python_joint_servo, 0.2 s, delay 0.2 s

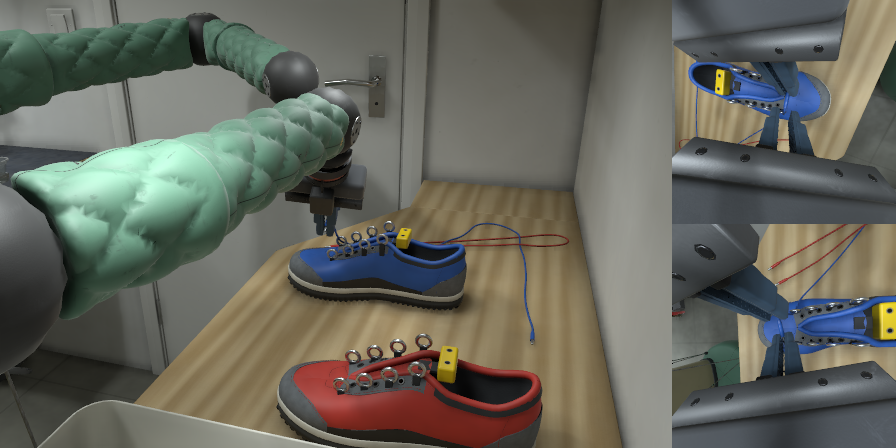R joints 90 17 -92 97 101 -63 -14, 714 215 115, -10 45 -89, 99 3 -10, 4. L joints 98 64 -98 122 -96 65 -39, 709 257 132, 30 -25 -92, -93 12 -34, 14. Torso joints 552. Base. Camera 863 -609 467, -15 91 -38, 99 15 -1
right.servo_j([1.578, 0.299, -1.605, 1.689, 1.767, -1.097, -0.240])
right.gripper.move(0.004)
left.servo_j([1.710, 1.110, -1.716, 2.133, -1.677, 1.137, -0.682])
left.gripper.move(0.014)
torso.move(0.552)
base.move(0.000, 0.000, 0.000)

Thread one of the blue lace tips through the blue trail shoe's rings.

right.gripper.move(0.000)
left.servo_j([1.691, 1.096, -1.718, 2.127, -1.695, 1.118, -0.669])
base.move(0.000, 0.000, 0.001)
